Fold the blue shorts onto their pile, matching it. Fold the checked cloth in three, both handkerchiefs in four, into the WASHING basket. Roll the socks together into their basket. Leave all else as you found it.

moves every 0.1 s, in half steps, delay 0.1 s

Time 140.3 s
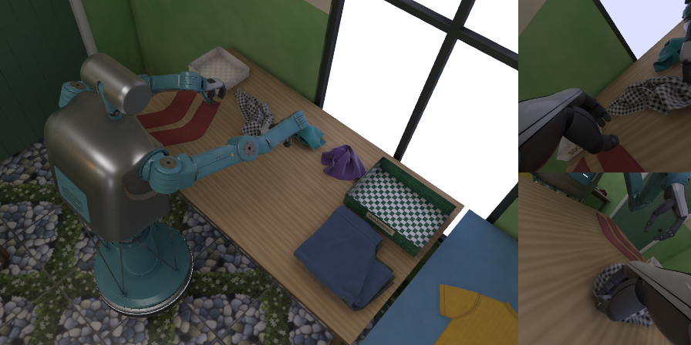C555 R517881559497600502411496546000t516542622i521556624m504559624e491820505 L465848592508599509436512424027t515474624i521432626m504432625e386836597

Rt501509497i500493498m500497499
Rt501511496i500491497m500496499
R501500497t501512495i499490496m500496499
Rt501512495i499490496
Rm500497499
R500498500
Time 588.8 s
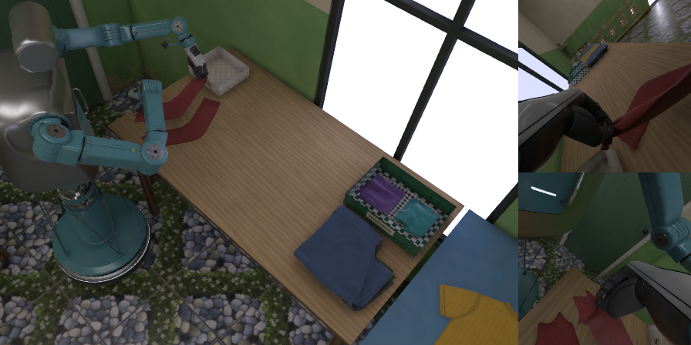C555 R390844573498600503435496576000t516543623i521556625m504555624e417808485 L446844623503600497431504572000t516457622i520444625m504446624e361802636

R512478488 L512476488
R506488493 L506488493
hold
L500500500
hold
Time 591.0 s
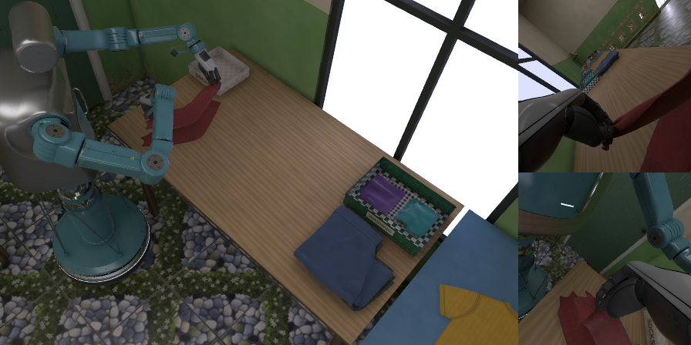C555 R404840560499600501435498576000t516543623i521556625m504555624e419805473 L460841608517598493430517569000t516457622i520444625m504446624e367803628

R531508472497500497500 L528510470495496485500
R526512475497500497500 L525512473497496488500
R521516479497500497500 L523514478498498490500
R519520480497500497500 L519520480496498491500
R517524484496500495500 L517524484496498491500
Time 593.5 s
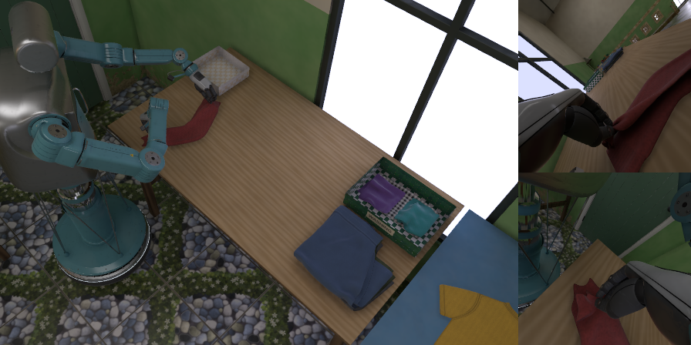C555 R398872566510599489436515575000t516543623i521556625m504554624e412816484 L455872614530594484429533562000t516457622i520444625m504446624e358820624

R483518516499500498500 L483518516500498504500
R486514513499500498500t501516493m500496498 L486516513
R491512509 L491512509
R494506505 L495506504
hold
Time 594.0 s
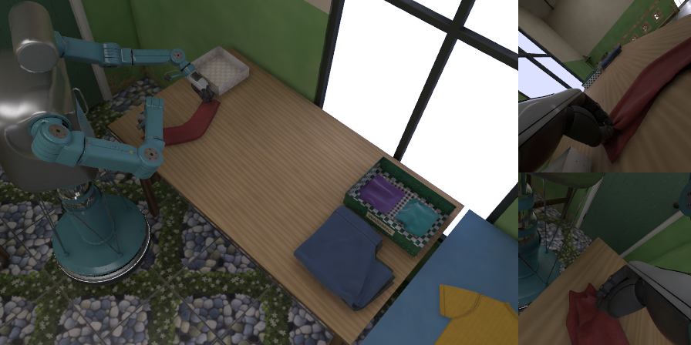C555 R393877570511599487436517575000t516543623i522555625m504554624e409818490 L451877618528595484428531562000t516457622i520444625m504446624e356821626

R500500500
hold
Rt501513495i498488495m500497499 Li500512496
Rt501510496i499491496m500498499 Lt501488495i500511496
R499500503t501509497 L500500500501500502500t501489496i500510496
R497500503t501505499i500494498m500499500 Lt501493498i500507498m500501500
R495502504501500502500t500497501i499499499m500503501 L500502500502500504500t500502501i500500499m500497501
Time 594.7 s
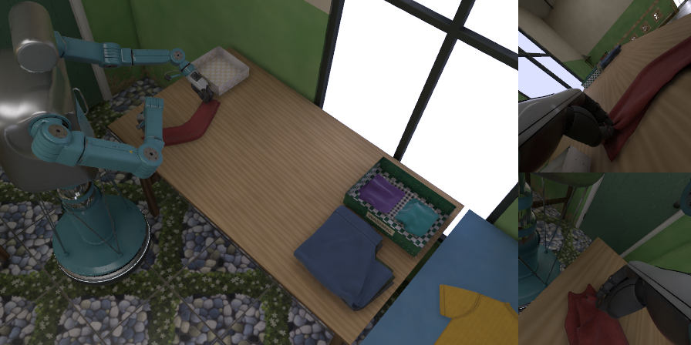C555 R393877571511599487436517575000t515543623i522556625m504554624e409818490 L450877618527595485427530562000t516457622i521445625m504446624e356821626

R493502503t500491501i499504500m500506501 Lt500509502i500495501m500494502
R495500504503500501500t500492501i499503500m500504501 L499500503502500504500i500496500m500495501
R495500504503500501500t500489501i500508501m500507501 L497500503502500504500t500511502i501492501m500493501
R495502504503500501500t500496500i500503500m500503500 L497500503502500504500t499504500i500498500m500498500
Rt500493500i500506500m500506500 L496502502502500504500t500507500i500494500m500494500
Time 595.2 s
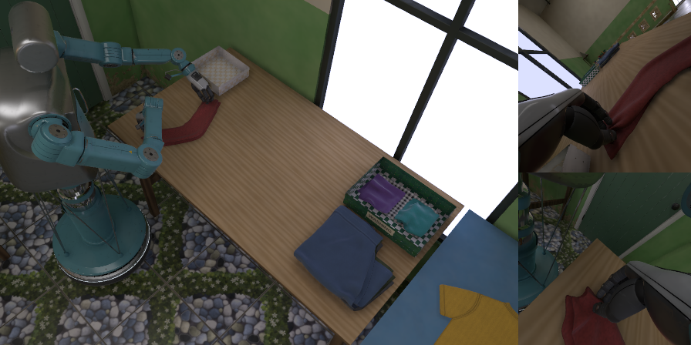C555 R392877572510599489436515575015t515532624i521562626m504562625e408819490 L450877619524596486427527562015t515468625i521438625m504438626e356820626

R496500502502500504500t500498500i500502500m500502500 L497500503503500503500t500501500i500499500m500499500
R496500502t500494500i500507500m500506500 L497500503503500503500t500506500i500494500m500494500
R497500503503500501500t500498500i500503500m500502500 L495500504502498504500t500502500i500498500m500498500
R497500503503500501500t500493500i500507500m500506500 L496500506502498504500t500507500i500493500m500493500
R498500501503500501500t500498500i500502500m500502500 L494500507502500504500t500502500i500499500m500498500
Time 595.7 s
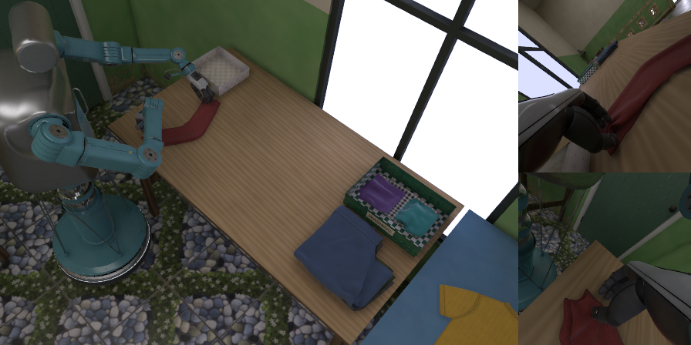C555 R391877573508599491435512575026t515526624i521568625m504567625e408819490 L449877620521597488425524562025t515473624i521433625m504433625e356820627

Rt500493500i500506500m500507500 L495500504502500504500t500506500i500494500m500494500
R500498500503500501500t500498500i500502500m500502500 L494498505502500504500t500502500i500499500m500499500
R500490500503502503500t500495500i500504500m500504500 L492492506502498504500t500505500i500495500m500495500e490496518
R500480500504506505500 L491484509503496503500
R502468499505508506500 L487472510503496503500
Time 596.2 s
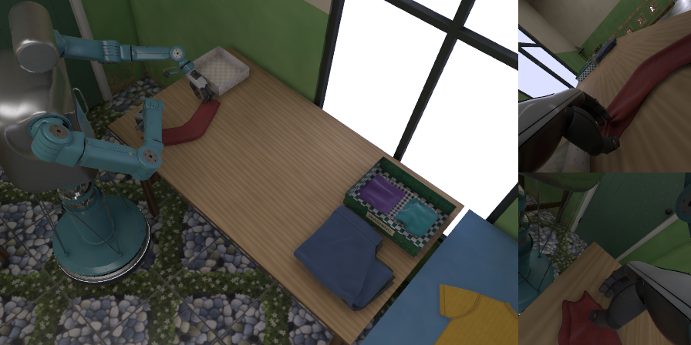C555 R391875573506600493437509577038t515520624i521573625m504573625e408820488 L447875622518598491424520561037t515479624i521427625m504427626e354819630

R504458498507508506500 L483466510502494504500
R509454491507510506500 L480462509502490504500t500501500i500499500
R517454485510512507500 L476462509502486504500
R529456478510512507500 L473460508502486504500
R536458472507512506500 L472460506501486502500
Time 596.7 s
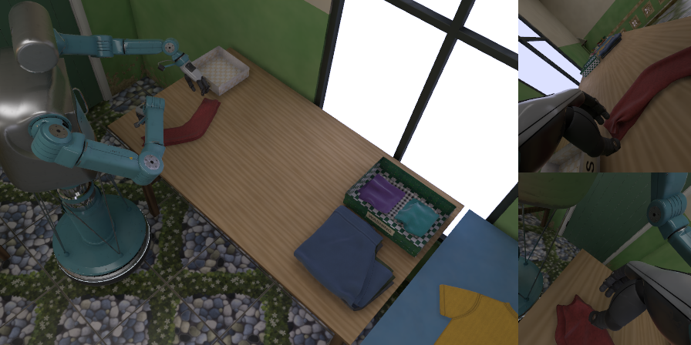C555 R394863570500600501444499583040t515519624i521574625m504574625e411818480 L441865624516599495417516554040t515480624i521426625m504426626e344818639

R535464475507510506500 L475468507501490502500
R526472479506506504500 L481476507501492502500
R515486489503504501500e508488483 L490486502
hold
hold
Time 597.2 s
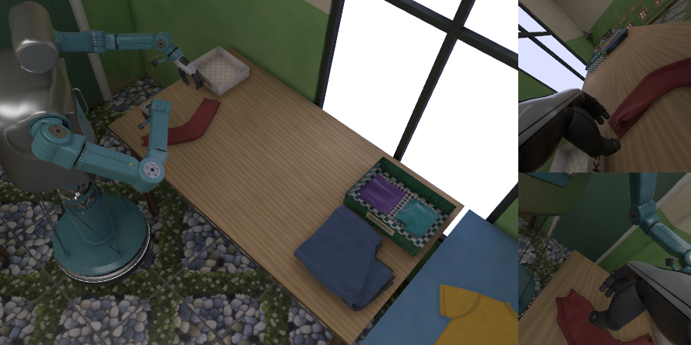C555 R400857566498600505449495586040t515519624i521574625m504574625e413815473 L437860625515599496414515549040t515480624i521426625m504426626e339817643

hold
R510500489501500502500 L482494490498496501500
R525502478504502505500 L462486480499490503500t500499500i500501500m500501500
R538502467509502505500 L444480469499484503500
R543504460511502506500 L433478456498480505500t500498500i500502500m500502500
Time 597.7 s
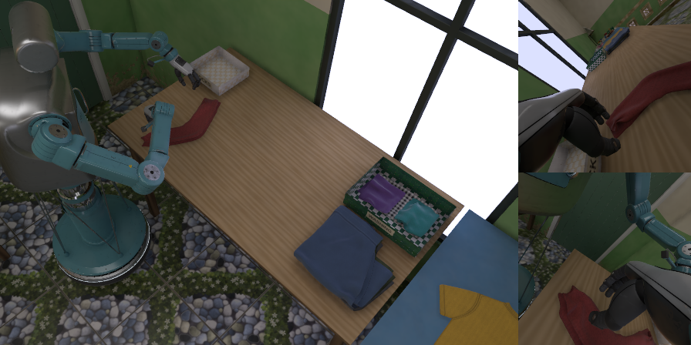C555 R404858562496600508450491586040t515519624i521574625m504574625e413815468 L430857622514599497411514543039t515480624i521426625m504426626e332818646

R548504456512502508500 L427480446498476505500t500496500i500502500
R550506455512504508500 L426484439498474505500t500499500
R547506459514504507500 L430492433498474505500
R544506462514504507500 L433500427497474503500
R541508466512504508500 L437508417499472503500
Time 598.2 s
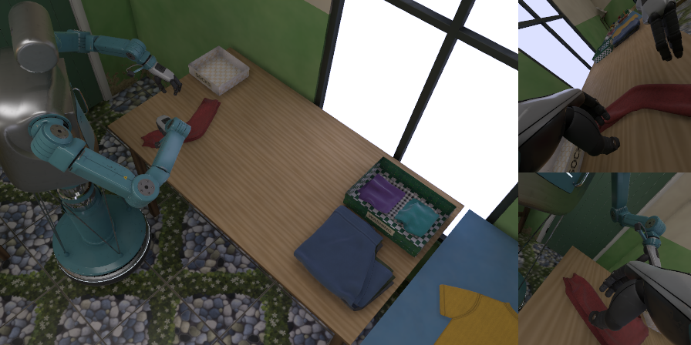C555 R417859551489597521454477586040t515519624i521574625m504574625e410816456 L411854605511599498403511521036t515478624i521428625m504428625e319822646

R538510467511504506500 L442516408501470502500m500501500
R536510468511504506500 L451522404500470500500t500499500
R532510470512502508500 L456526404500470500500
R529512473512502508500 L461528410500470500500
R529512476511504506500 L466532421500472500500
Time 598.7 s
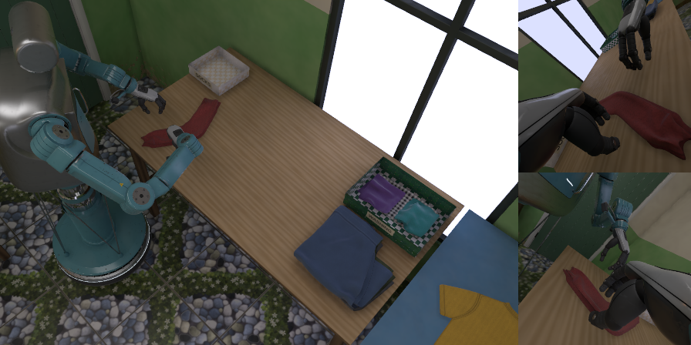C555 R425861544484594531458465584040t515519624i521574625m504574625e407818452 L398859583511599501401511496035t515478624i521428625m504429625e318835632

R526510479511504504500 L473536436500476500500e495536432
R523510483511502504500 L477540451500482500500
R522512485509500505500 L480546461500488500500
R519512489506500504500 L482550466500492500500
R514510491505500502500 L489546476500492500500
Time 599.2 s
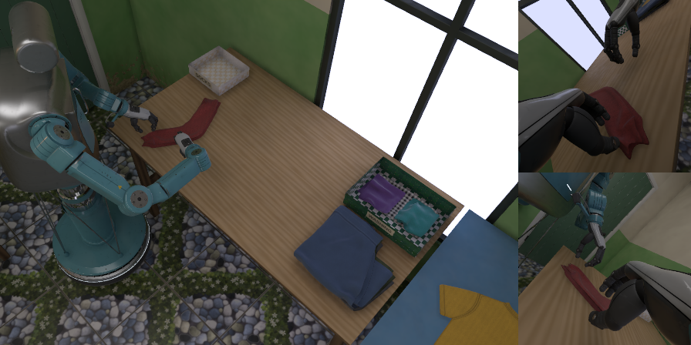C555 R432864539481589540461455580040t515519624i521574625m504574625e405821452 L391871567511599502403511478034t515478624i521428625m504429625e314846613

R510508493505500502500 L493538485500494500500
R506506495503500503500 L496532495
R505504497 L499526498
L500520500
R502500499502500499500 L500516500
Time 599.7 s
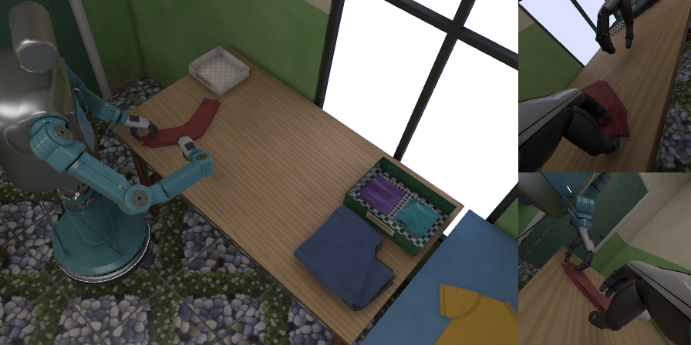C555 R433865538479588543462452579040t515519624i521574625m504574625e405821454 L390879565511599503404511475034t515478624i521428625m504429625e311846611

hold
L499506503
L501506502
Lt500501500
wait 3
Lt500499500i500502500m500502500
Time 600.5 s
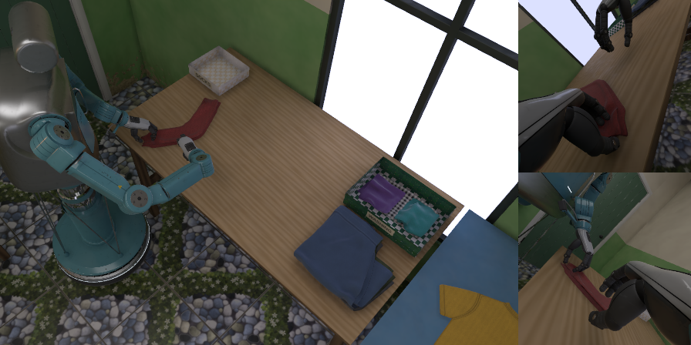C555 R433865538479588544462452579040t515519624i521574625m504574625e405821454 L390880565510599502404511475034t515478624i521429625m504429625e311846611

L501506502t501497500
Lt501490498i500506499m500504499
L503506503t502482496i500510497m500506498
Lt502479495i500513497m501507498
Lt501485496
Lt500493498m500504499
Lt500500501i500502500m500503500
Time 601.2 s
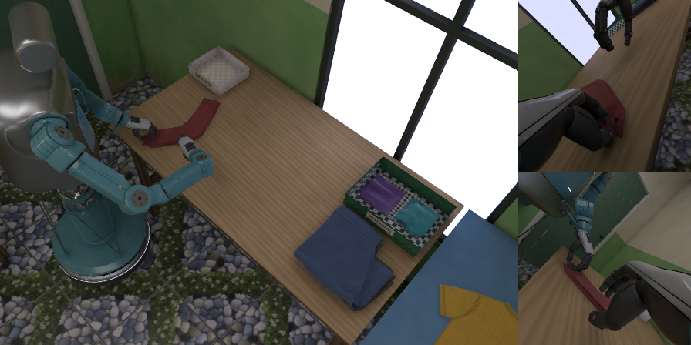C555 R433865538479588544462452579040t515519624i521574625m504574625e405821453 L391881566510599502404511475004t517458620i521441623m505437623e311846611

Lt500502502i500501501
Lt500501501
L500500500i500502500m500502500
Lt500498500
L503502501i500503500m500502501
Lt500496499i499504499m500503500
Lt501490496i499508497m500505499
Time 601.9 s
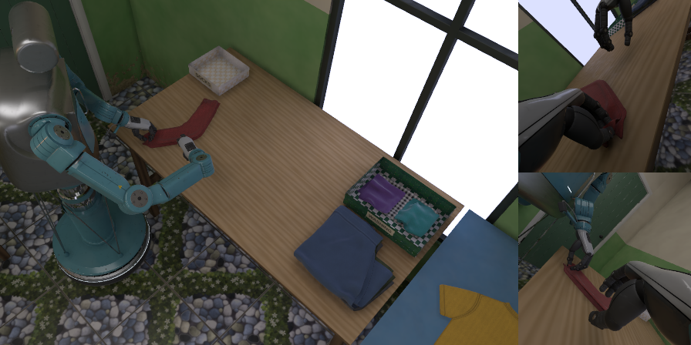C555 R433865538479588544462452579040t515519624i521574625m504574625e405821453 L391881566511599502404511475003t516460622i521442624m504440624e311846611

Lt501488496i499509497m500505499
Lt501488496m500505499
Li500509497m500504499
L500500500t501487495i500510496m500504498
Li500511496m500504498
hold
L500500500t501487495m500504499
hold
hold
Lt501486494i499511496m500504498
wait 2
L502496499500500504500
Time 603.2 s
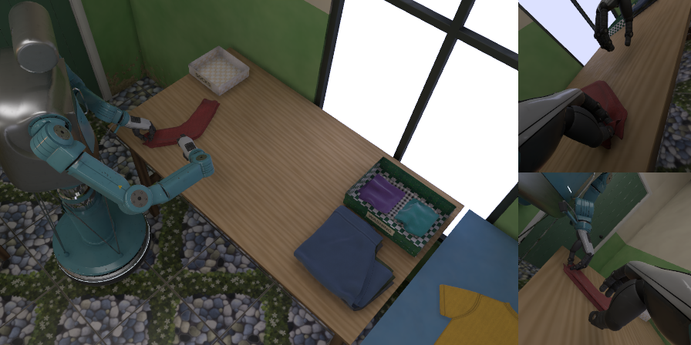C555 R433865538479588544462452579040t515519624i521574625m504574625e405821453 L391880566511599502404511475000t516458622i522444625m504445624e311846611

L504490500499500507500m501504499
L509484500498500510500
L512480503497500512500
L515478504496500515500t501485494i498512495m500504498e539498498
L517480503496500520500
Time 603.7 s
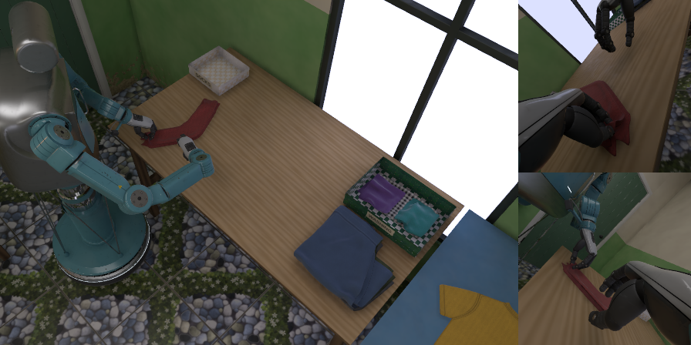C555 R433865538479588544462452579040t515519624i521574625m504574625e405821453 L393877566502600501403502475000t516458622i522444625m505446624e318846610

L518482505494500520500
L518484505494500520500
L518488505497500517500
L515492504497500512500
hold
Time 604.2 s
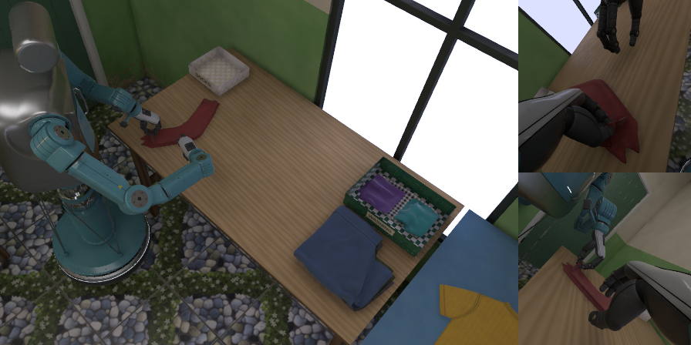C555 R433865538479588543462452579040t515519624i521574625m504574625e405822453 L397873567485599496404485475000t516458622i520444624m504446624e328845607

hold
hold
hold
L504500500500500504500
L510502502499500507500
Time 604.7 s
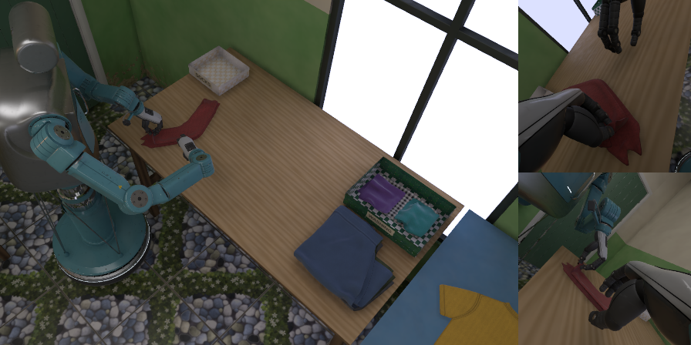C555 R433865538479588544462452579040t515519624i521574625m504574625e405822453 L398872567483598496405482475000t516458622i520444624m504446624e329845607

L515504504498500510500e523492503
L516506506497500512500e530488508
L519508507496500515500e534486506
L520508506496500515500e536486506
L521508503497500512500e533484505
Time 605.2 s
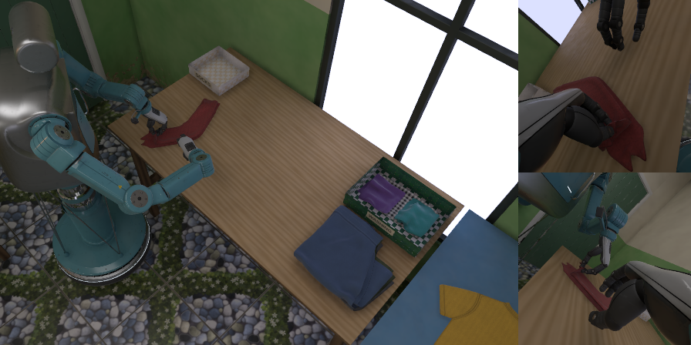C555 R433865538479588543462452579040t515519624i521574625m504574625e405821453 L401874568472596493407472476000t516458622i520444624m504446624e335843607

L520510504497500512500e529486506
L517512503496500511500e527486505
L515512504496500511500e523488507
L512508503497500508500e519488507
L510508502e514490507
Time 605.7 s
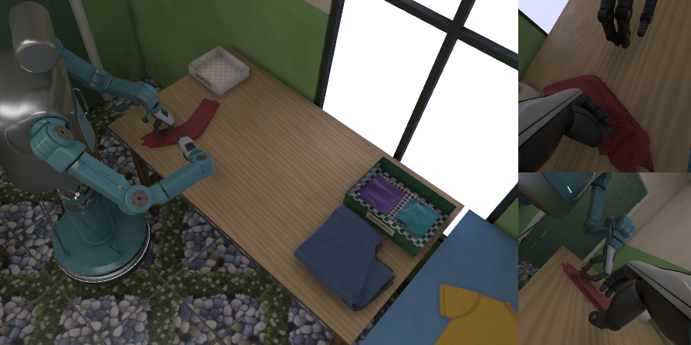C555 R433865538479588543462452579040t515519624i521574625m504574625e405822453 L406877569462592490411460477000t516458622i520444624m504446624e343839609

L505504502499498503500e509494505
hold
L500500500500500500500
hold
hold
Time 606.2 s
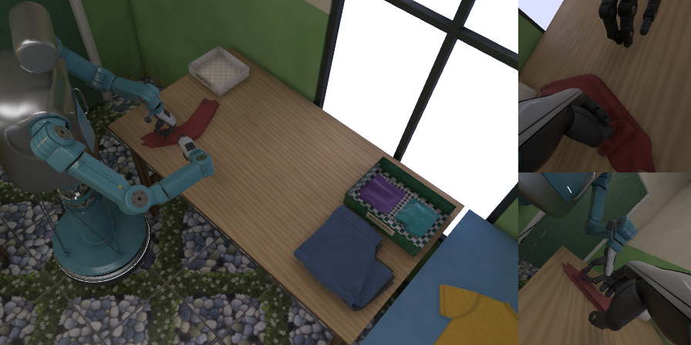C555 R433865538479588544462452579040t515519624i521574625m504574625e405822453 L406877569461591490412459477000t516458622i520444624m504446624e344838610

Li500512496
L502500499t502486495i500511496e505492511
L503500501t501491497i500508498m500502500e509488516
L503500503501500497500t500501500i501501499m500497501e507490515
R500502500 L505500502t499507501i501496500m500494501
L505498502t499507501i501497500
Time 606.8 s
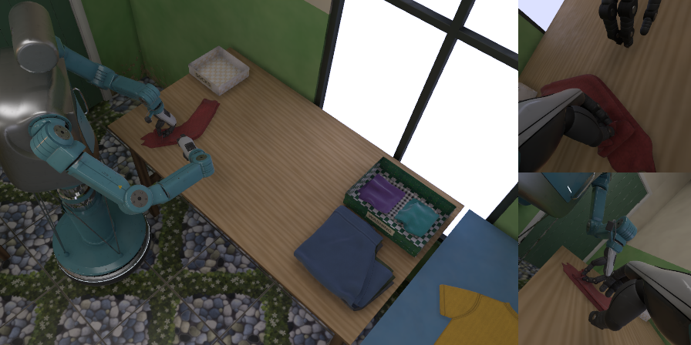C555 R433865538479588544462452579040t515519624i521574625m504574625e405821453 L407877570462592490411460477000t516460623i521444625m504445625e346836612

L504498500499500498500t499511502i500492501m500493501
L505500502501500497500t500505501i500496501m500496501
L507500501t500506500i500494500m500494500
L507498501t500501500i500499500m500498500
L507498501499500498500t500506500i500495500m500494500
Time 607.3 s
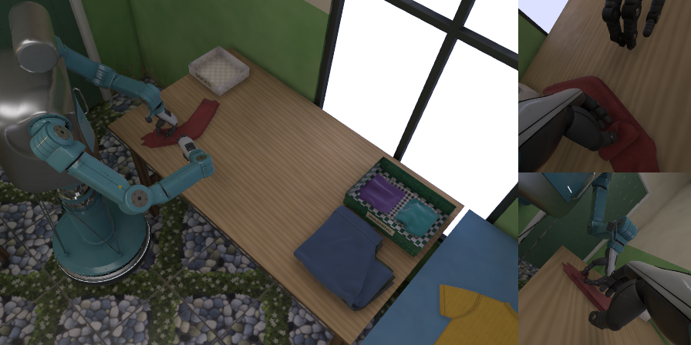C555 R433866538479588544462452579040t515519624i521574625m504574625e405822454 L408877570463592491411462477019t515470624i521436625m504436625e347836612

L507498501500500496500t500502500i500498500m500498500
L505492502502500490500t500505500i500495500m500495500
L505484502504500485500t501501500i500498500m500499500
L505476502505500482500t501504500i500496500m500497500
L504474500505500482500t500502500i500498500
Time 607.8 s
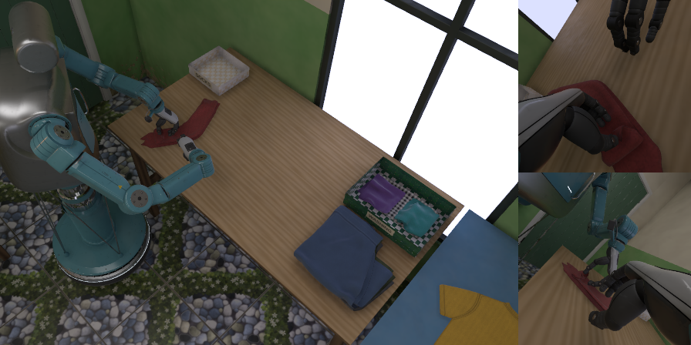C555 R433866538479588544462452579040t515519624i521574625m504574625e405822454 L410875571469595492408468476028t515474625i521432625m504431625e346836613

L503478501505500487500t500503500i500497500m500497500
L503482501502500490500
Li500499500
hold
L500500500
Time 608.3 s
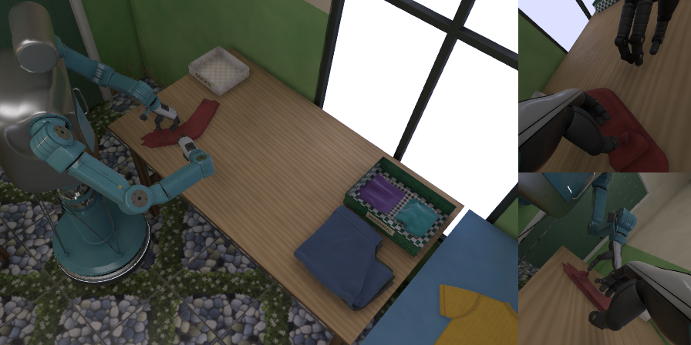C555 R433866538479588544462452579040t515519624i521574625m504574625e405822454 L412870571480598495405479475034t515477624i521429625m504428625e345836615

hold
L500498500i500501500m500501500
L490496498503500497500
L476492496503500492500t500498500i500502500m500502500
L462492493503500488500t500495499
L454492490503500483500t500498500i500502500m500502500
L450496488505500482500t500497500i500502500
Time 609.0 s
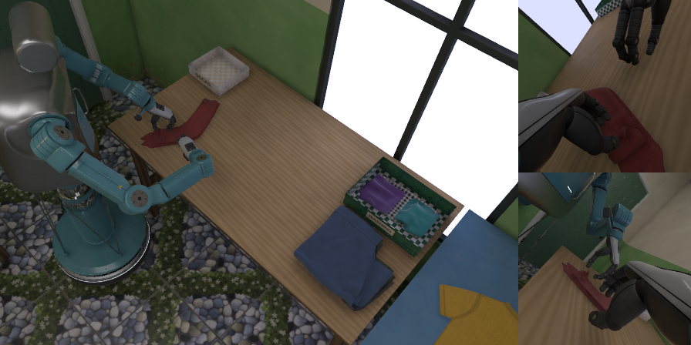C555 R433866538479588544462452579040t515519624i521574625m504574625e405822454 L407869570485599496404485475031t515476624i521430625m504430625e341837616

L448502487505500482500t501493499i500505499m500503499
L446512488505500482500t500501500i500501500m500501500e453510513
L446520488504500485500t500502500i500499500e453510513
L458526491503500488500
L472528493502500490500
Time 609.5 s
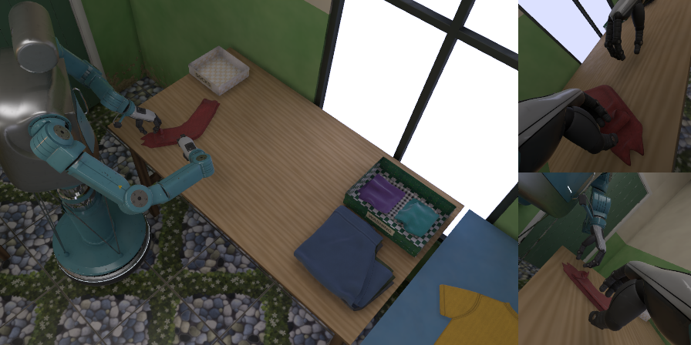C555 R433866538479588544462452579040t515519624i521574625m504574625e405822454 L394870567502600500403502475026t515473624i521433625m504432625e328841619

L488524497502500495500
L496522500501500497500
L500522500
L500522500
L500520500
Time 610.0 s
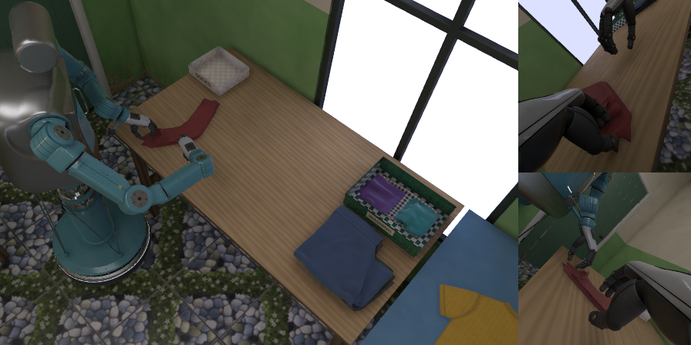C555 R433866538479588544462452579040t515519624i521574625m504574625e405822453 L391877566507600502403507475028t515474624i521431625m504432625e322842620

L500516500
L500512500
L500508500
L500506500
hold
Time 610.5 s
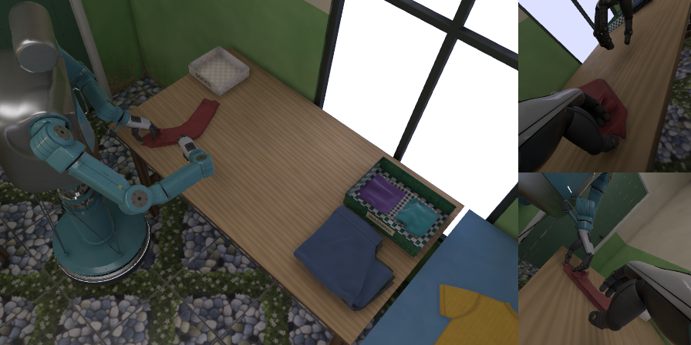C555 R433865538479588544462452579040t515519624i521574625m504574625e405822453 L390880566507600502403507475028t515474624i521431625m504432625e322842620

hold
L498506501t500499500m500501500
L496504500t501494499i500504499m500502499
Lt501488497i499508498m500504498
L496504500t501488497i499508498m500505498
L496504500t501486496i500509498m500505499
L495502498t501488496i500508498m500505499
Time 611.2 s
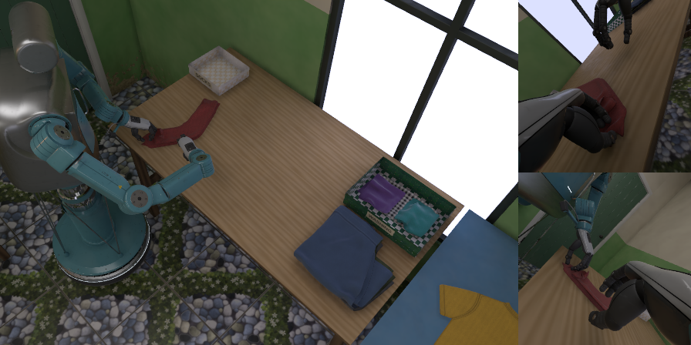C555 R433866538479588544462452579040t515519624i521574625m504574625e405822454 L390881566507600502403507475013t516465622i521438624m504436624e321842620

L495500498i500507498m500504499
Lt501494498m500504499
Lt501494499i500506499
Lt501493498m500503500
Lt500492498i500507498m500503500
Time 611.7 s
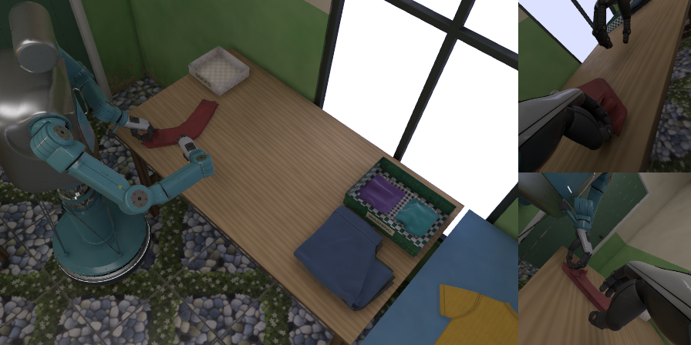C555 R433866538479588544462452579040t515519624i521574625m504574625e405822453 L389881566507600502403507475000t517457621i521443624m504442623e320842620

L497500499t500491497i499509497m500504500
Lm500504499
Lt501490496i499510497
Lt501490496m501504499
hold
L500500500t501489496i500510496
Li500511496
Lt501488496m500503499
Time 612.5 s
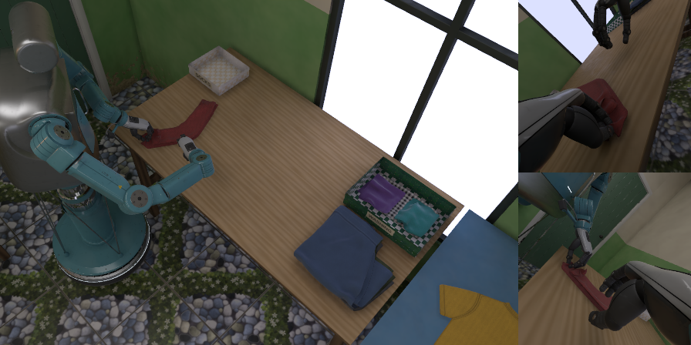C555 R433866538479588544462452579040t515519624i521574625m504574625e405822453 L389881566507600502403507475000t517457622i522443625m505445624e320842620

L500500500m500504499
hold
Lt501488495i499512496
L500500500t501487495m500504498
hold
Lm500504498
Lt501486494i499512495m500504498
L502496499499500503500
L502492499498500505500
L503488501498500510500m500504499
L503486503499500512500e522494501
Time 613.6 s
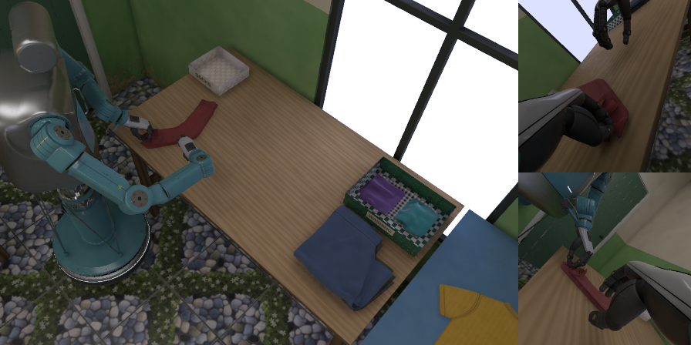C555 R433866538479588544462452579040t515519624i521574625m504574625e405822453 L389879566504600501403504475000t517457622i522443625m504447623e321842619

L505484502497500512500
L507484501496500515500i498513495
L512482503495500518500
L518482505496500520500
L522484505495500522500m500504498
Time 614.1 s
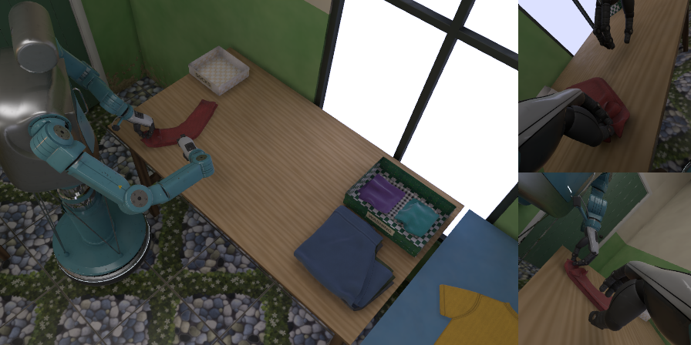C555 R433866538479588544462452579040t515519624i521574625m504574625e405821454 L390875566491600497404490475000t516457622i521444625m504447624e327841619

L527488505494500520500t501485494
L528492507495500518500
L526498508497500517500
L526500508498500514500
L524500504497500512500
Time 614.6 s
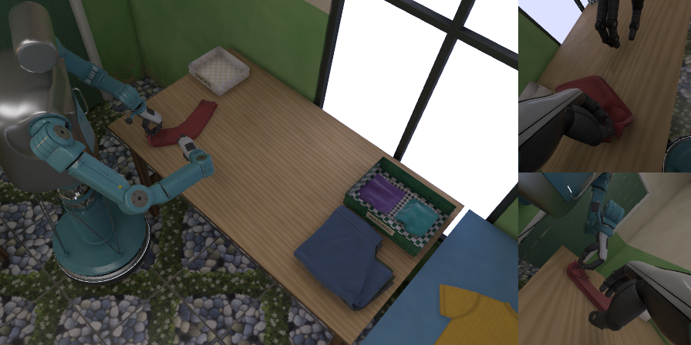C555 R433866538479588543462452579040t515519624i521574625m504574625e405821454 L397873568472596493407471476000t516457623i521443625m504448624e338839616

L520500504497498508500
L514500502498500505500
L508498503499500503500
L503500501
hold
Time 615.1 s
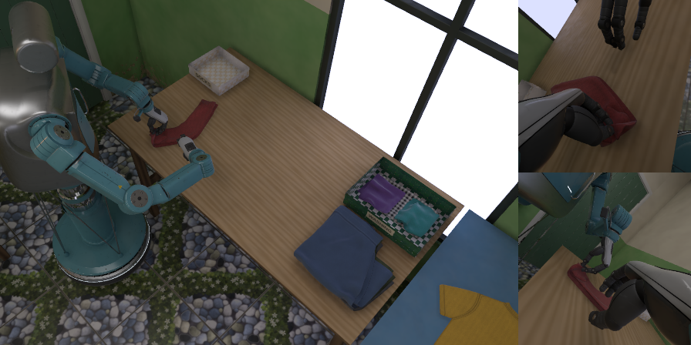C555 R433866538479588544462452579040t515519624i521574625m504574625e405821454 L400873568467594491409466476000t516457623i521443625m504448624e341838615

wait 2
L504502500499500503500
L508502503
L512504503500500504500
L515506504498500505500
L517508503498500505500
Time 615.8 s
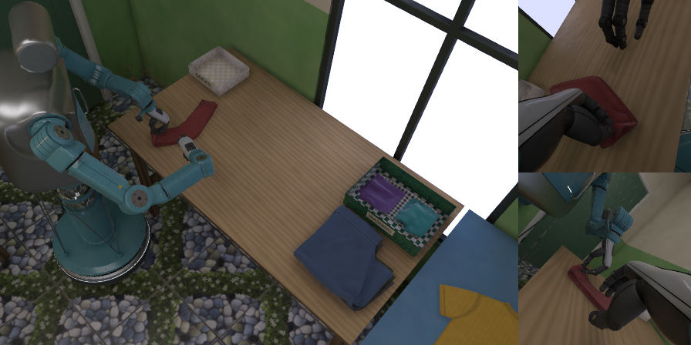C555 R433866538479588544462452579040t515519624i521574625m504574625e405821454 L401873569465593491410464476000t516457623i521443625m504448624e342837614

L517508503498500505500
L512510503
L510510502499500503500
L507508501
L505506502
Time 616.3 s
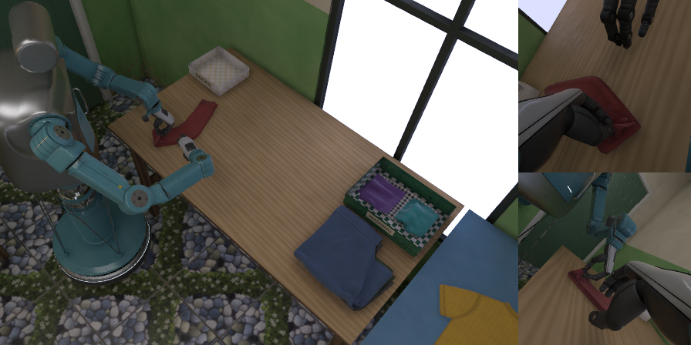C555 R433866538479588543462452579040t515519624i521574625m504574625e405821454 L405876570461592490411460477000t516457623i521443625m504448624e345836612

L503504501500500500500
hold
L500500500
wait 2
Lt501490496i500510496m501502499
L500498500t499500500i500503499m501497501
L503498501501500497500t499507501i500498500m500494501
L504496500t499509502i500497501m500494502
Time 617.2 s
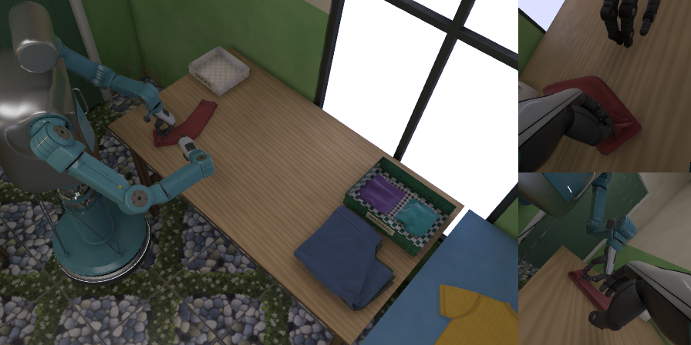C555 R433866538479588544462452579040t515519624i521574625m504574625e405821454 L406876570461592490411460477000t516458623i521443625m504446624e345836613

L504498500501500497500t499511502i500494501m500493501
L505498502501500497500t500506501i500497500m500496500
L505498502t500505500i500496500m500496500
L505496502501500497500t500501500i500499500m500499500
L507496501500500496500t500503500i500496500m500496500
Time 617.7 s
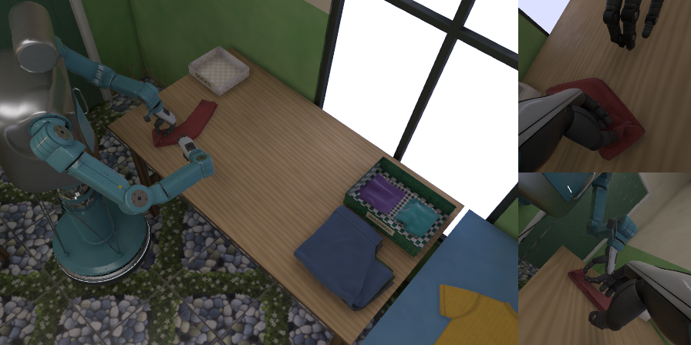C555 R433866538479588544462452579040t515519624i521574625m504574625e405821454 L407876570463592491411462476015t515468625i521439625m504438625e345836613

L510496502501500493500t500502500i500498500m500498500
L513498505503500492500t500504500i500495500m500495500
L515498504503500492500t500502500i500498500m500498500
L514496502501500493500t500504500i500495500m500496500
L512494503503500492500t500502500i500498500m500499500
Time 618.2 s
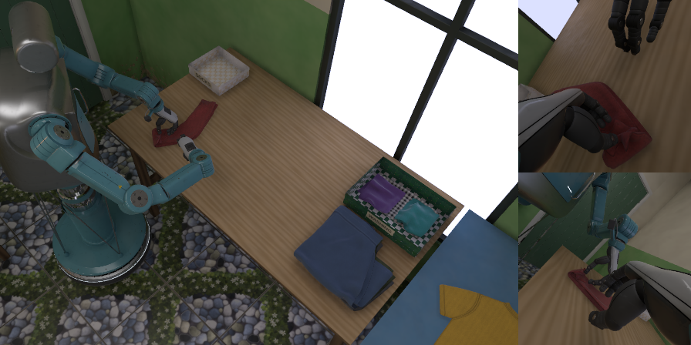C555 R433866538479588544462452579040t515519624i521574625m504574625e405821454 L411875571469595492408468476024t515472625i521434625m504434625e346836613

L508490503503500488500t500505500i500495500m500495500
L503484501504500480500t500502500i500499500m500498500
L500480500506500480500t500506500i500495500m500494500e488500517
L498478501506500480500t500502500i500499500m500499500
L496478500505500478500t500507500i500494500m500494500
